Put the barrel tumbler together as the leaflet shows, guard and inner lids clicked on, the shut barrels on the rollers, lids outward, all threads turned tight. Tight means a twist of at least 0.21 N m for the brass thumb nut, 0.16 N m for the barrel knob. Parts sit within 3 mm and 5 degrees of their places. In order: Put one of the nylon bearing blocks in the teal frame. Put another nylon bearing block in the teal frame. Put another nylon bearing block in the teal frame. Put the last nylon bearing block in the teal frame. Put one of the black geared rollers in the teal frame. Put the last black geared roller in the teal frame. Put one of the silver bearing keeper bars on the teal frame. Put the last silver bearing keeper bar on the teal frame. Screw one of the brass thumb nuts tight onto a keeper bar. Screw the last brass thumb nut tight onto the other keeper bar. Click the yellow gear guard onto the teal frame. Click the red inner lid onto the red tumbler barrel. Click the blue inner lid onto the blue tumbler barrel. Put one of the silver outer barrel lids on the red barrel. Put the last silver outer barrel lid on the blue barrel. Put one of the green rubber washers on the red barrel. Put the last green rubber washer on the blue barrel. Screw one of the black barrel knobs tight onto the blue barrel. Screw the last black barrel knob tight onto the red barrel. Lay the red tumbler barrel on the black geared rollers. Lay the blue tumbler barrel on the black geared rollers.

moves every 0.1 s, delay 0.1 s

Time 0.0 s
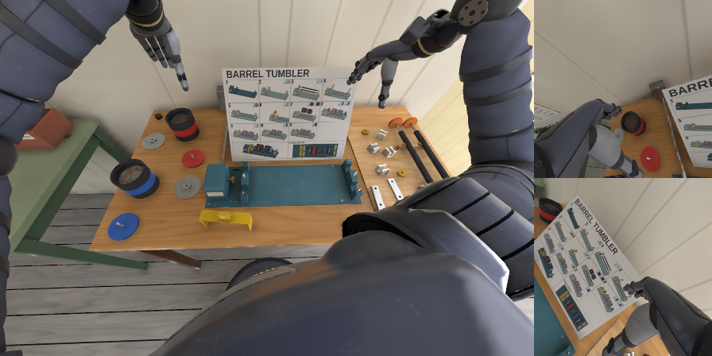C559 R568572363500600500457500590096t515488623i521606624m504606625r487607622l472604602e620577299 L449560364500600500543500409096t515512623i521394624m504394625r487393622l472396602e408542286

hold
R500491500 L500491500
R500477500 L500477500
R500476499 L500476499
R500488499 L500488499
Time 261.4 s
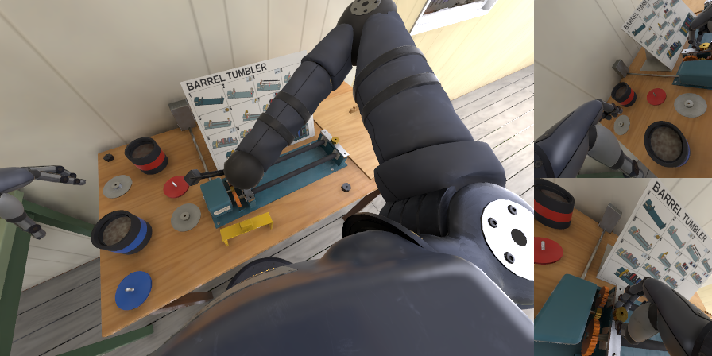C559 R483617323499600500487500599019t509528623i524560625m506564625r490540561l479540555e542534344 L394587289500600500491500400096t515512623i521394624m504394625r487393622l472396602e371551188

R501500500500531499500t515529490m499485494l500501498
R501500500500531500500t517529489m499484493r500501497l500501498
R501500500500531500500t519529489i497489495l500501498e486510499
R500499500500522500500t520528489i497486494r500501498
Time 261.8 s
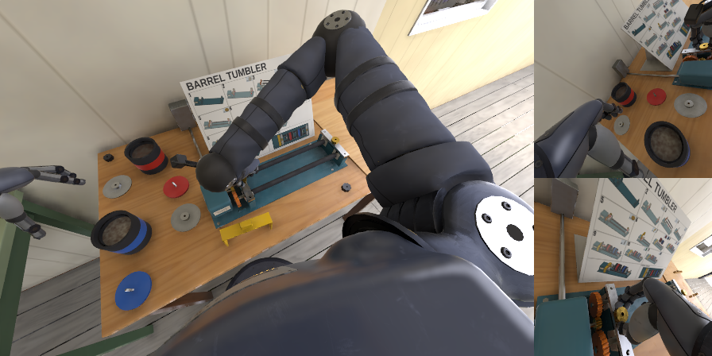C559 R483617323500600500531500595017t505529623i525560625m507563625r490541558l478541553e533538343 L394587289500600500491500400096t515512623i521394624m504394625r487393622l472396602e371551188

R498499500
hold
Rt518529489r499502499l500501499
Rt513526492i496487495m498486494r500501499
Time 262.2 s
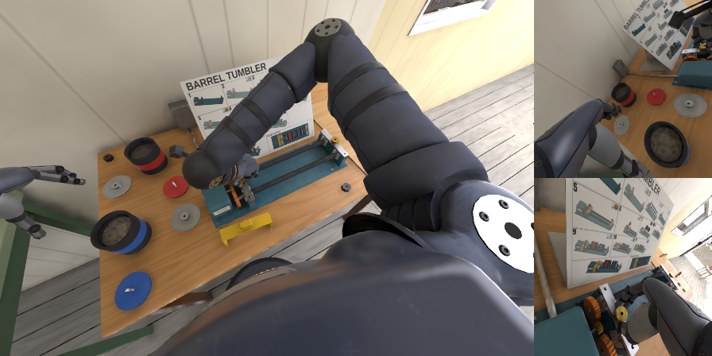C559 R483617323500600500549500587018t510529623i525560625m507564625r490542556l478541551e530540342 L394587289500600500491500400096t515512623i521394624m504394625r487393622l472396602e371551188

Rt507512497i498494498m499493498
R499500500t499500500i500501500m501500500r500499501l500499501
Rt500499500i501502500m501502500r500499501
R500500500500500500500t500498500i500503500m500503500
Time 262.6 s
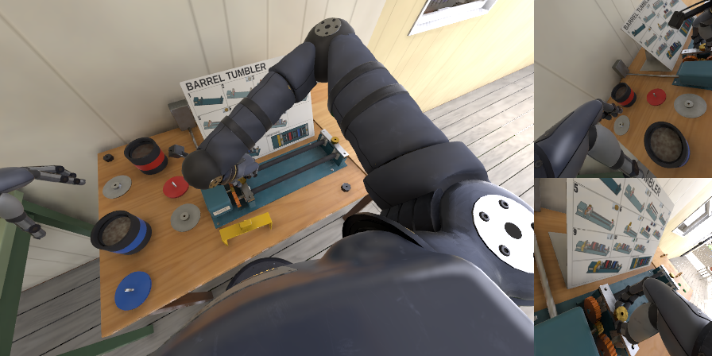C559 R482617323500600500548500587020t509528624i525561625m507565626r490542556l478542551e530540342 L394587289500600500491500400096t515512623i521394624m504394625r487393622l472396602e371551188

R500500500500485500500t501497500i500504500m500503500
R500500500500464500500t503494500i499509500m500506500r500499502l501499502e517486502
R500500500500453500500t504495500m500504499r500499504l501498503
R501500500500450500500t504498500i499505500l501498503e537483503
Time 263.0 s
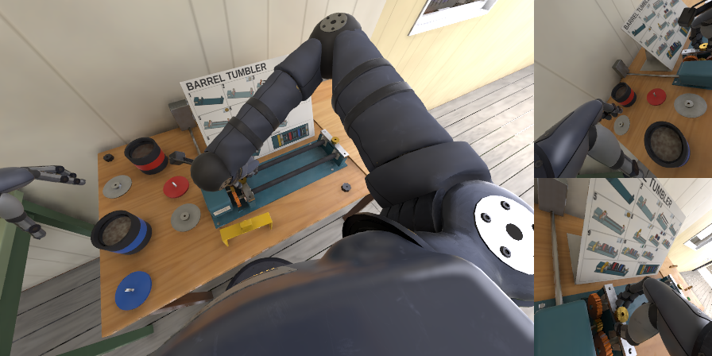C559 R482617323500600500525500597029t510524624i525566625m507569626r490541557l478541552e533537343 L394587289500600500491500400096t515512623i521394624m504394625r487393622l472396602e371551188

R501500499500450500500t503500500m499500500r500499506l501499505 L501500500
R500499499500451500500i499500500e549486500
R500499500500465500500r500500504
R500499500500485501500l500500502
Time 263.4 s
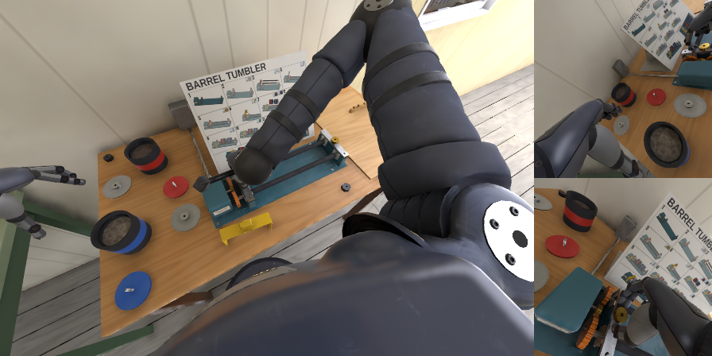C559 R482617323500600501452500588035t514522624i524571625m507572625r490540564l479539558e551531343 L394587289500600500491500400096t515512623i521394624m504394625r487393622l472396602e371551188

Rt501500501
Rr500500501
Rt501501500i500499500m500498500
R501500500t500506500i500496500m500495500
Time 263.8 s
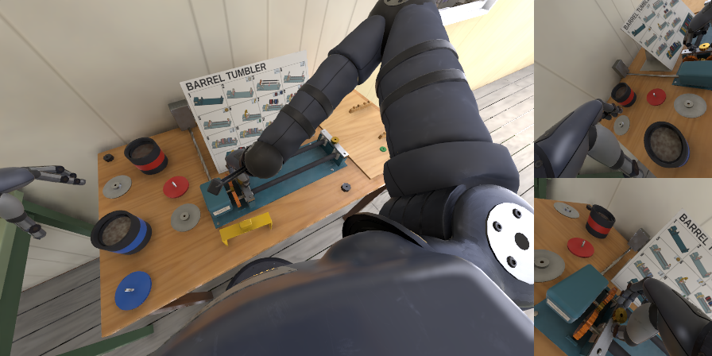C559 R482617323500600501441499580035t515522624i524571625m506571625r490540565l479539559e555530343 L394587289500600500491500400096t515512623i521394624m504394625r487393622l472396602e371551188

R502500500i500496500m500495500
R502500500t500501500i500495500m500495500
R502500501t500498500i500495500m500495500
Ri500495500m500495500
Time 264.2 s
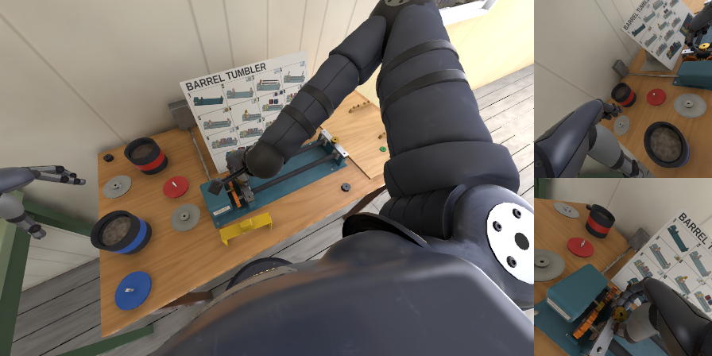C559 R482617323499600501441499581026t515525625i524567625m506566625r490540566l479539560e556530343 L394587289500600500491500400096t515512623i521394624m504394625r487393622l472396602e371551188

R501500500500501500500t500499500i500495500m500495500
Ri500497500m500499500
Rt501510498i499497499m500496498r500500499l500500499
R500501499499509500500t502521495i498492497m499491496r500500497l500501498e488500500
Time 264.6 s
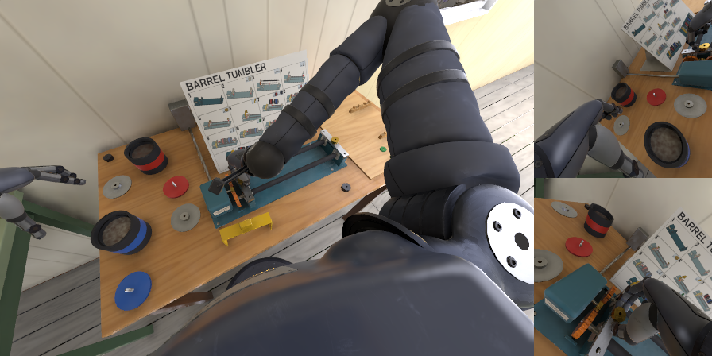C559 R483617323499600501442499581024t515523625i524562626m506562626r490540566l479539560e556530343 L394587289500600500491500400096t515512623i521394624m504394625r487393622l472396602e371551188

R500501499499522500500t503530489i498486494m499486493l501500497
R500500499500529500500r500500497l501501497
R499500500500530499500t504528490i498485495m500485493r500500497e468508500
R499500500500530499500r500500497l501500498
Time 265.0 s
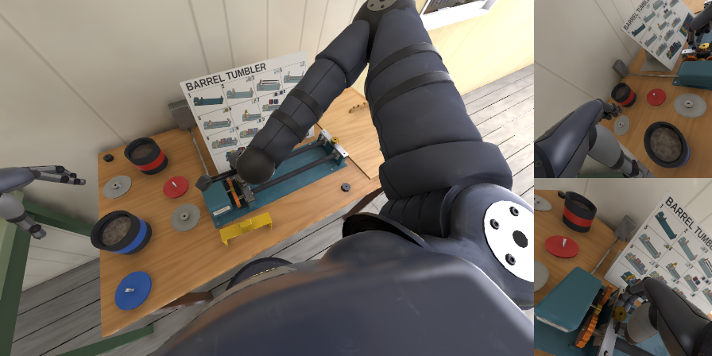C559 R483617323499600500466500594019t512528623i525561625m506562625r490540563l479539557e548532344 L394587289500600500491500400096t515512623i521394624m504394625r487393622l472396602e371551188

R500499500500530500500t509528491i497487496m499484493r500500497l500500498
R500500500500531500500t512528490r500500497l500500498e477510499
R501500500500531500500t515528490i496490496m498482492l500500498
R501500499500531500500t518528490r499501498l500501498
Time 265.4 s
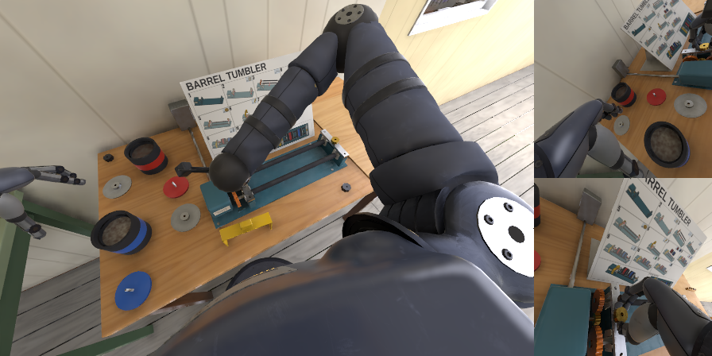C559 R482617323499600500511500599017t505529623i525558624m507563626r491540559l479540554e537536343 L394587289500600500491500400096t515512623i521394624m504394625r487393622l472396602e371551188

R501500499500530499500t520528490m498481491e484506498
R499499499500521500500t521527490i497487494l500501499e487498497
R497499499500509500500i497485494m499484492r500501499l500501499 L499500499
Rt520526490i497482493m501490495
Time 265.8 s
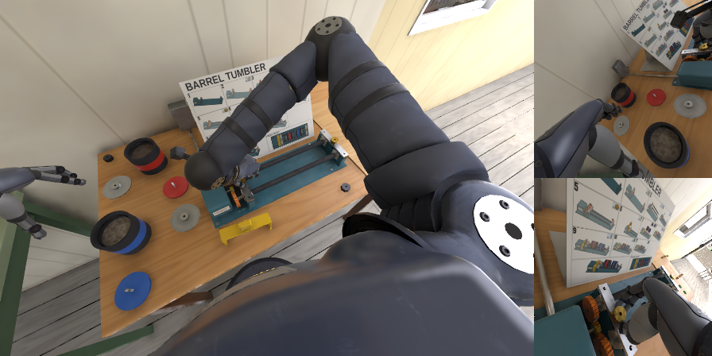C559 R483618322501600500549499587014t506531622i524562625m504557624r490541557l478541552e529539342 L393587289500600500491500400096t515512623i521394624m504394625r487393622l472396602e370551188

hold
Rt513523493i496483494m500492496r500501499
Rt508511498i498492498m500496499
Rt500499500i500501500m499500500r500499500
Rt501498500i501502500m500501500r500499501
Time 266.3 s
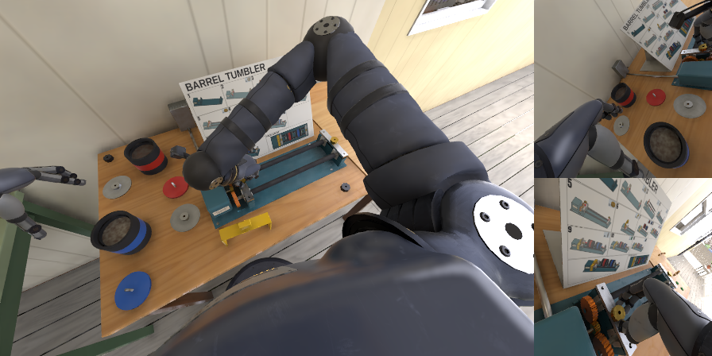C559 R483618322501600501550499587014t507531623i524563626m505558624r490542556l478542551e529539342 L393587289500600500491500400096t515512623i521394624m504394625r487393622l472396602e370551188

Rt501497500i500503500m500502499
R495499501500500501500t502496500i500503500m500502499
Rt504491501i499508500m500511500r500500502l500499501
R498500502t506491501i499508500m501514500r500501504l501497503
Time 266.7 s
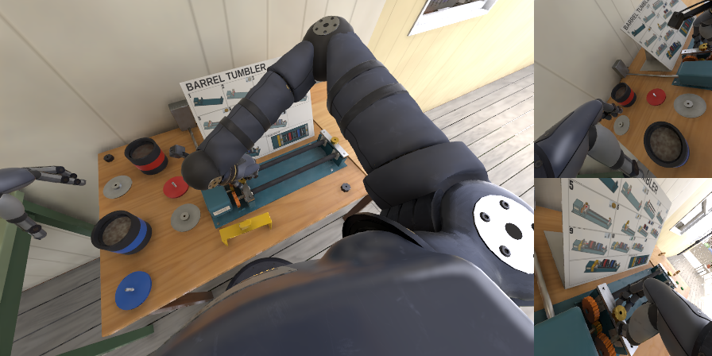C559 R483617323501600501551499586022t507528623i525566626m504562625r490541557l478542551e529539342 L393587289500600500491500400096t515512623i521394624m504394625r487393622l472396602e371551188

R499500501t506494501m502514500r500499505l501498505 L500500501
Rt504498501m502505501
Rt502500501m501499501r500500502l500500502
Rt502500500r500500502l500500502
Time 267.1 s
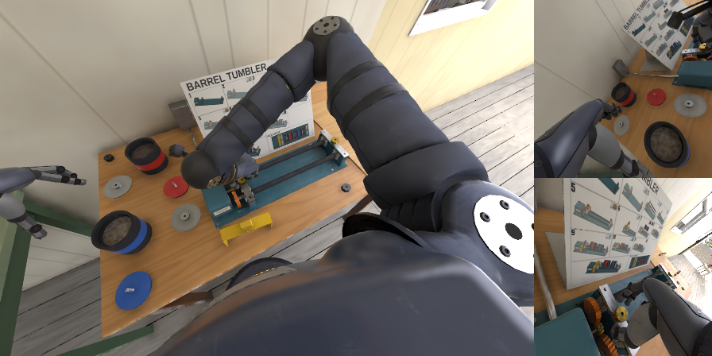C559 R482617323500600501551499586041t513519624i524574626m506577625r490540562l479539556e529539342 L394588289500600500491500400096t515512623i521394624m504394625r487393622l472396602e371551188

R500499500r500500502
Rt501500500r500500502l500500502
R500499500r500500502l500500502
R500493500e501488499
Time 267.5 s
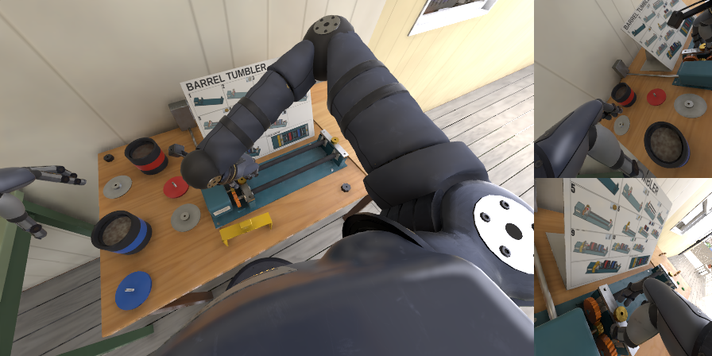C559 R482617323500600501550500586040t515519624i524574626m506574626r490540564l479539558e529539342 L394588289500600500491500400096t515512623i521394624m504394625r487393622l472396602e371551188

R500483500e499475495
R500473500e504469495
R500467500e504463491
R500475499e504468492
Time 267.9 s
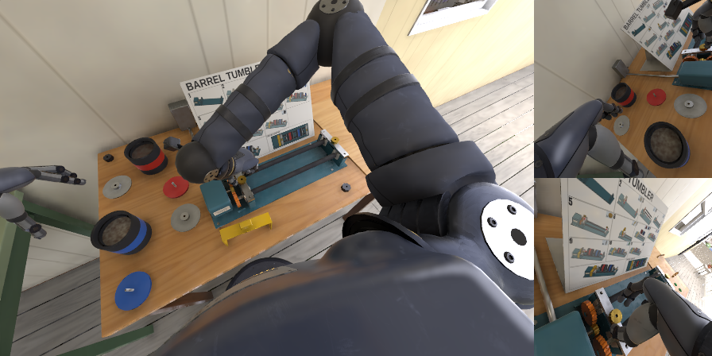C559 R482610323500600501550500586040t515519624i524574626m506574626r490540566l478539559e530530340 L394587289500600500491500400096t515512623i521394624m504394625r487393622l472396602e371551188

R500489499 L500500499
hold
hold
hold
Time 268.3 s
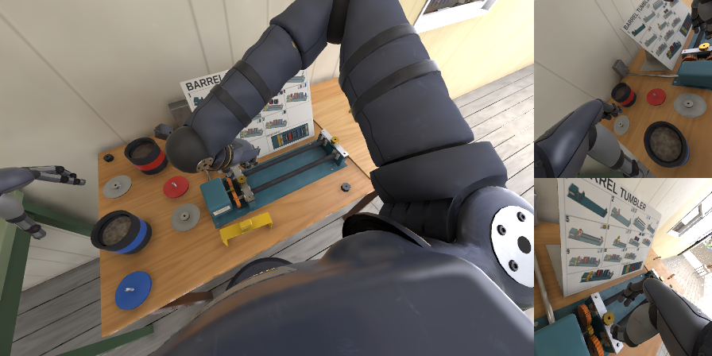C559 R482603323500600501550500586040t515519624i524574626m506574626r490540566l478539559e530522338 L394587289500600500491500400096t515512623i521394624m504394625r487393622l472396602e371551188

Rt500498500i500503500m500498499
Rt500490501i498512501m499486491
Rt500479501i496520501m499472473
Rt500476500i493524499m500473462
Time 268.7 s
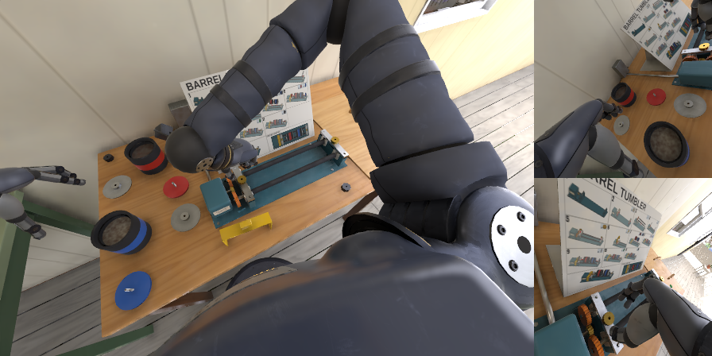C559 R482603323500600501550500586045t515513625i523582627m506565620r490540566l478539559e530522338 L394587289500600500491500400096t515512623i521394624m504394625r487393622l472396602e371551188

Rt500478497i494518497m501487465
R501500500i495510497m501498479
Ri498504498m500499489
Rm500499494
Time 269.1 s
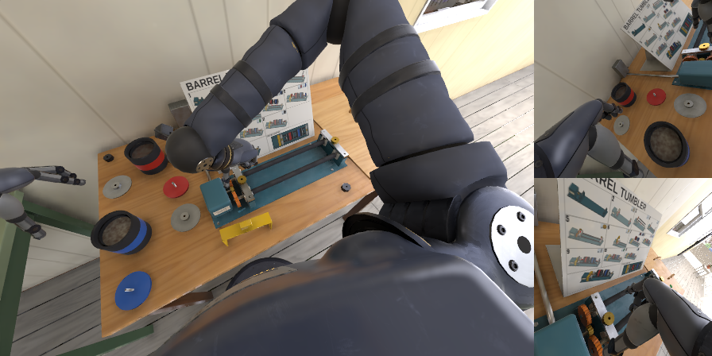C559 R482604323500600501550500586070t515489623i515603625m506545579r490540566l478539559e530522338 L394587289500600500491500400096t515512623i521394624m504394625r487393622l472396602e371551188

hold
hold
hold
R489491495500488500500t500509502i500497501
R479482489500475500500t500518502i500489501
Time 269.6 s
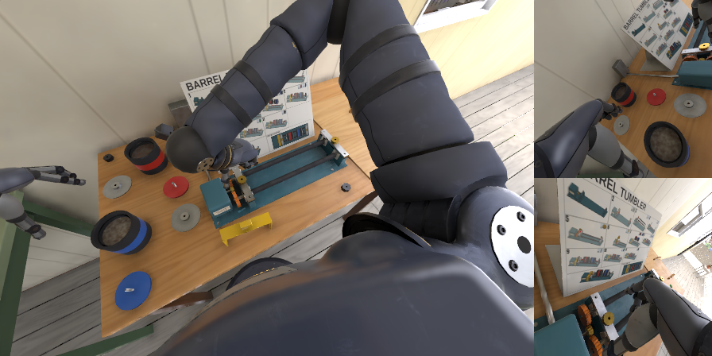C559 R482604323500600501550500586070t515487623i515601625m506544574r490540566l478539559e530522338 L393587289500600500491500400096t515512623i521394624m504394625r487393622l472396602e371551188

R480483487500469500500i500490500
R487489488500468500500t500512500i500492499
R493493489500467500500t500510500i500492499e514491500
R495494489500467501500t500512500i500489500e518492501
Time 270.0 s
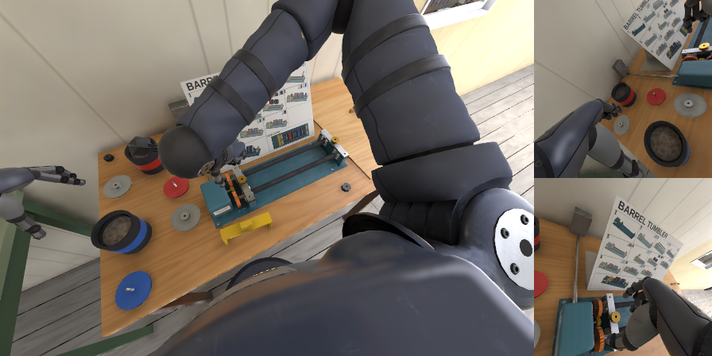C559 R475597318500600501510499600046t515505625i515590626m506544574r490540566l478539559e531518337 L394587289500600500491500400096t515512623i521394624m504394625r487393622l472396602e371551188

R496495489500467501500t500511500i500488500e521496502
R496496489500467500500t500509500i500488500e524499504 L500500500
R497497489500468500500t500509500i500490500e527500505
R499498490499468500500t500504499i500493499m500500499e529503504
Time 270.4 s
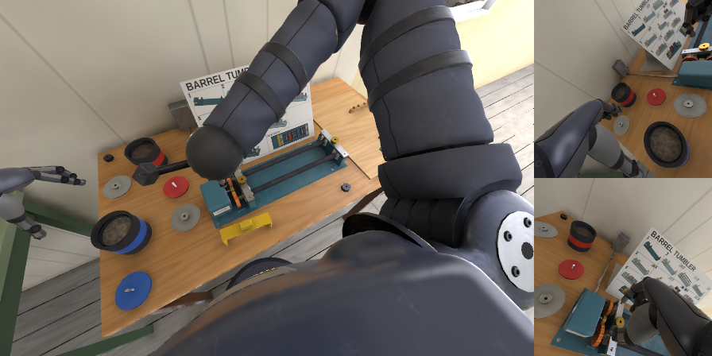C559 R472595313500600501460499592027t515518625i515576626m506544574r490540566l478539559e539516337 L393587289500600500491500400096t515512623i521394624m504394625r487393622l472396602e371551188

R500498490499467500500t500500499i499497500m501500500e532505504
R500498490500467500500t500504499i500495499m501500500e531506503
R500498490500467500500t502515497i502485497m500500498r500500498l501500498e529506502
R500499490500467500500t500501500i500497499m499500500r500500501l501500500e528505501
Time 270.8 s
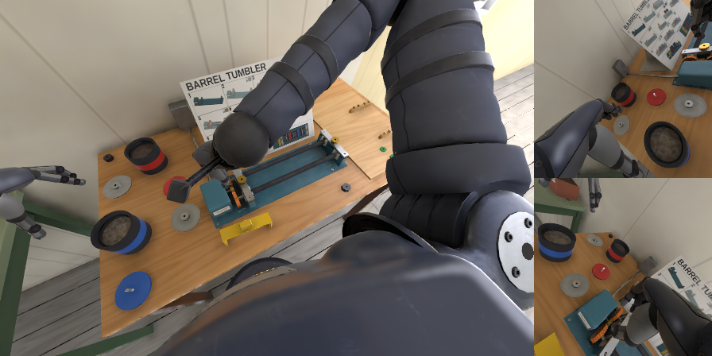C559 R472594308500600501421500561019t515522624i515569625m507543574r490540566l478539559e552517339 L393587289500600500491500400096t515512623i521394624m504394625r487393622l472396602e371551188

R501500490499467500500t501509498i501492498m499500499r500500499l500500499e524503499
R501500490499467500500t499493502i499509502m500500502r500500501l500500501e520503499
R502500490499467500500e514499498
R502501490500467500500e509497498
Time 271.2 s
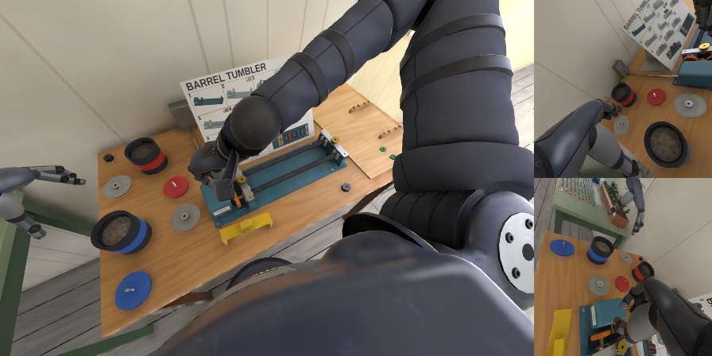C559 R472594304500600501401500516006t516531623i516561624m506543573r490540565l479539559e562518339 L393587289500600500491500400096t515512623i521394624m504394625r487393622l472396602e371551188

R502501491500468501500
R502501491499468500500
R503502491500468500500
R503502491500467500500
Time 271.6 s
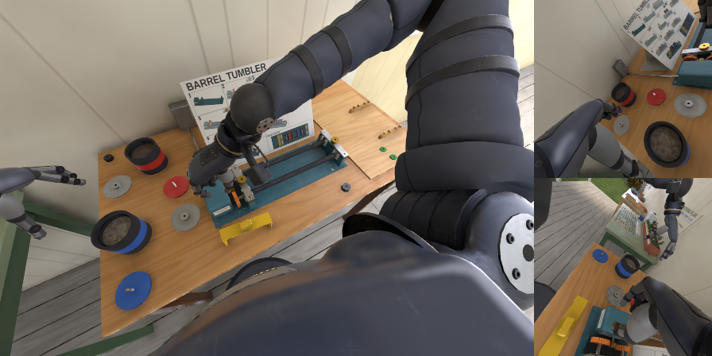C559 R473594299500600500406500467017t515524625i515569625m506544575r490540566l479539559e564519339 L393587289500600500491500400096t515512623i521394624m504394625r487393622l472396602e371551188

R505503491500466500500
R505503490500466500500
R505504490500466500500e482523507
R506505490500467500500e480518505
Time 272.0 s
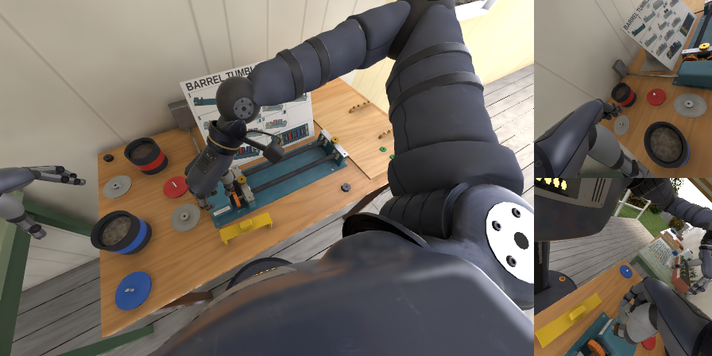C559 R475595295500600501433500426017t515524625i515569625m506544575r490540566l479539559e561532343 L393587289500600500491500400096t515512623i521394624m504394625r487393622l472396602e371551188

R507506491500467500500e478517504
R508506491500467500500e477513503
R509507491500467500500
R511509492500467500500
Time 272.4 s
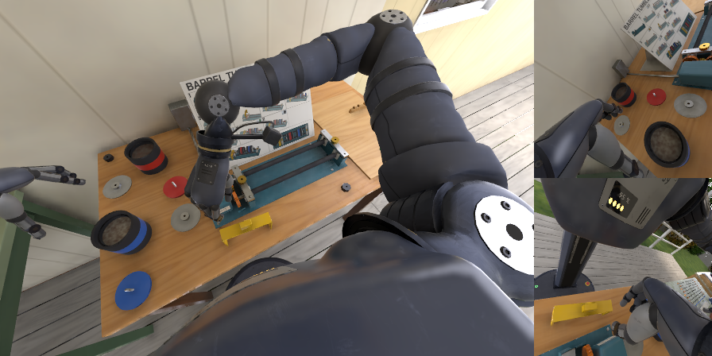C559 R478598291499600500477500403017t515524625i515569625m506544575r490540566l479539559e552539345 L393587289500600500491500400096t515512623i521394624m504394625r487393622l472396602e371551188

R516513493500468500500e481511500
R520518494501470499500e485508500
R518515496501480499500
R511509499500490500500
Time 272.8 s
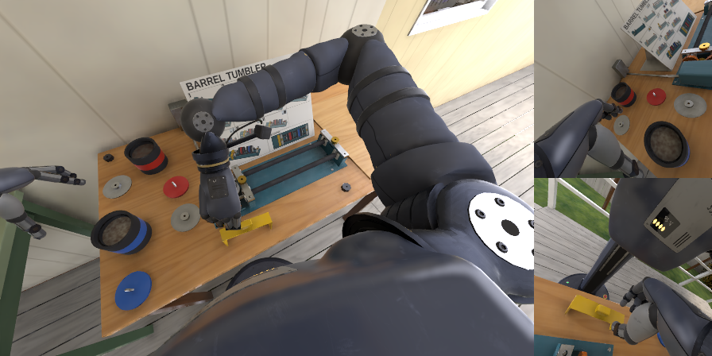C559 R485603288500600500526500403017t515524625i515569625m506544575r490540566l479539559e544544345 L394587289500600500491500400096t515512623i521394624m504394625r487393622l472396602e371551188

R506505500
hold
hold
R500500500
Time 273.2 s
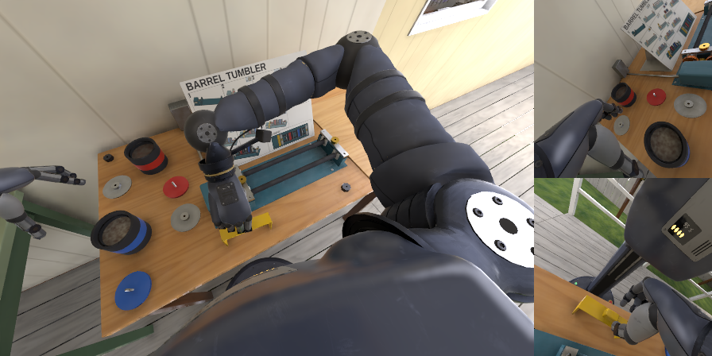C559 R488606287499600500534500406017t515524625i515569625m506544575r490540566l479539559e544545345 L393587289500600500491500400096t515512623i521394624m504394625r487393622l472396602e371551188

hold
hold
R501508500500499500500
R501515500
R501516500500499500500
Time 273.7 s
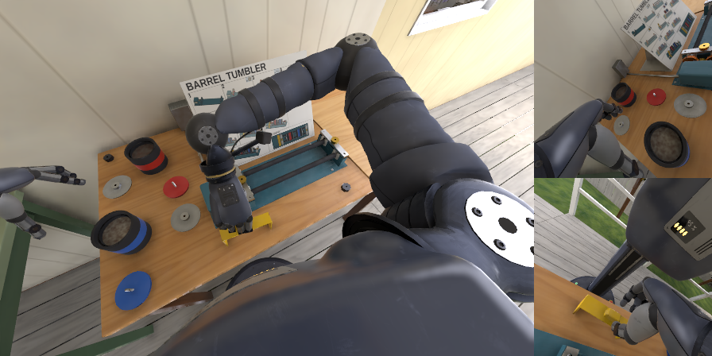C559 R488609287500600500535500406017t515524625i515569625m506544575r490540566l479539559e544546345 L393587289500600500491500400096t515512623i521394624m504394625r487393622l472396602e371551188

R501514501500499500500
R501513500
R500511500
R500507500
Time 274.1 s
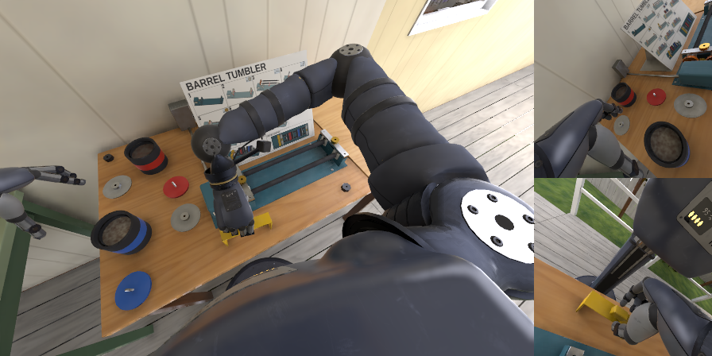C559 R488615288500600500536500407017t515524625i515569625m506544575r490540566l479539559e543550345 L393587289500600500491500400096t515512623i521394624m504394625r487393622l472396602e371551188

R500504500
hold
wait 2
Rt500506500i499495500
hold
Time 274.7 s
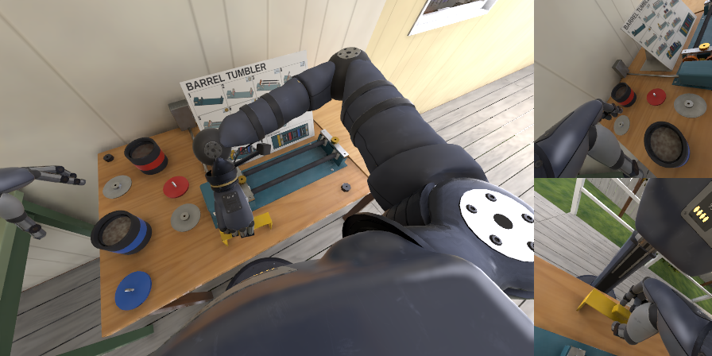C559 R488616288500600500536500407017t515524625i515569625m506544575r490540566l479539559e543552345 L393587289500600500491500400096t515512623i521394624m504394625r487393622l472396602e371551188

Rt500506500i500495500
Rt500505500i501494500
Rt500505500i501494500
Rt500505500i500494500
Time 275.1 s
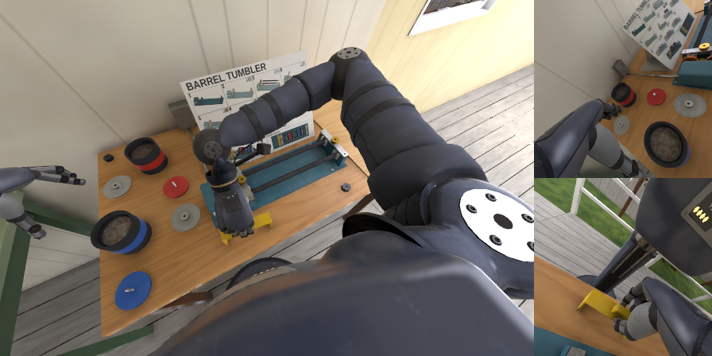C559 R488616288500600500536500407007t515531625i515563626m506543574r490540566l479539559e543552345 L393587289500600500491500400096t515512623i521394624m504394625r487393622l472396602e371551188

Rt500501499i500498499
Rt501507497i501492497m500500499r500500499
Rt501514495i502486495m500500497r500500497l500500498
Rt502518494i503483494l501500497
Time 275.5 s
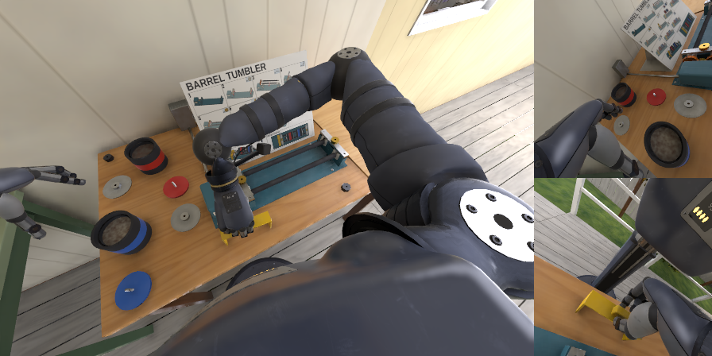C559 R488616288500600500536500407004t515532624i516560625m506544574r490540566l479539559e543552345 L393587289500600500491500400096t515512623i521394624m504394625r487393622l472396602e371551188

Rm500500497r500500497
Rm500500497r500500497l501501497
Rm500500497
Rm500500497r500500497l500500498
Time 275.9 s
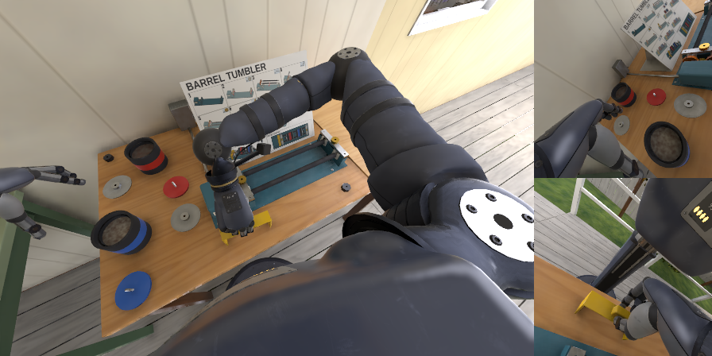C559 R488616288500600500536500407003t515533624i516559625m507544571r490540562l479539556e543552345 L393587289500600500491500400096t515512623i521394624m504394625r487393622l472396602e371551188

Rm500500497r500500497l500500498
R500494500e499493500
R500484500m500500497r499501498l500501498
R499473501500502500500
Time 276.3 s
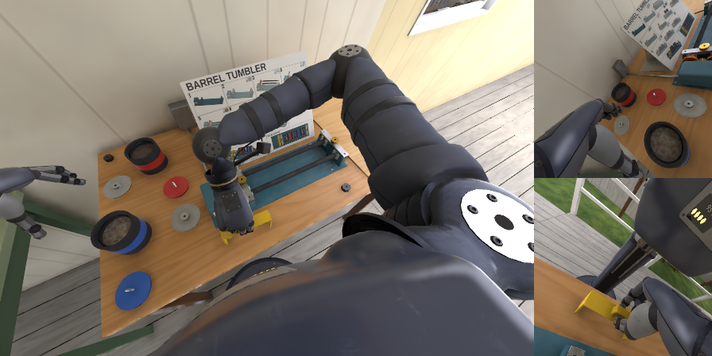C559 R488614288500600500536500407003t515533624i516559625m507544567r491540558l479540553e543551345 L393588289500600500491500400096t515512623i521394624m504394625r487393622l472396602e371551188

R499462504500506500500m500500497r500501498
R497458509500512500500e518475500
R494460515499521501500m500501498r500501499l500501499
R492467519499527501500
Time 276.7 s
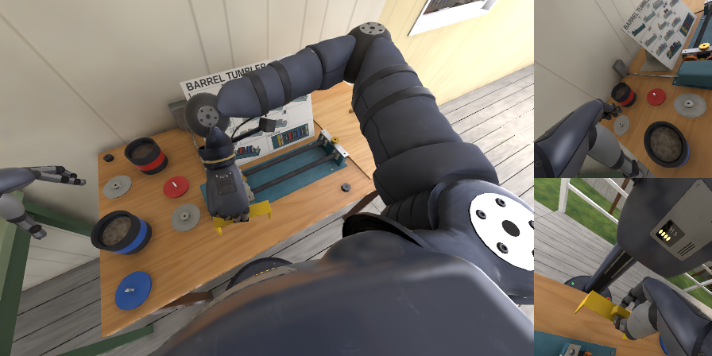C559 R487598291499600500522501403003t515533624i516559625m507544564r490541556l479541552e547542345 L394587289500600500491500400096t515512623i521394624m504394625r487393622l472396602e371551188

R492476520500530501500
R492484521500530502500e530489496
R491488521500530502500e528489495
R491492521501531501500e524490494
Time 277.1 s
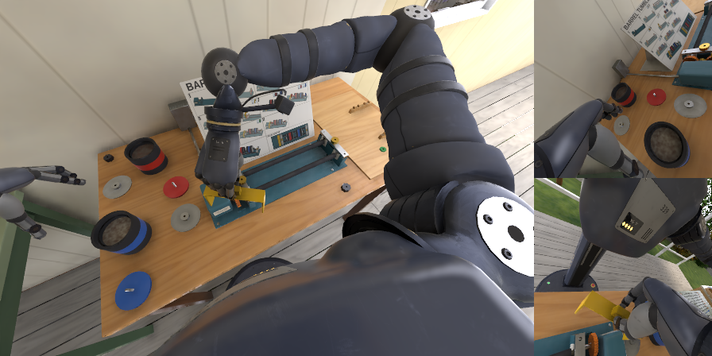C559 R483589300497600500478500403004t515533624i516559625m507545563r490542556l478541551e560537344 L393588289500600500491500400096t515512623i521394624m504394625r487393622l472396602e371551188

R491497521501531501500e522492494
R491500520501530502500e520493494
R491504520501530502500e517492494
R491510521501530501500
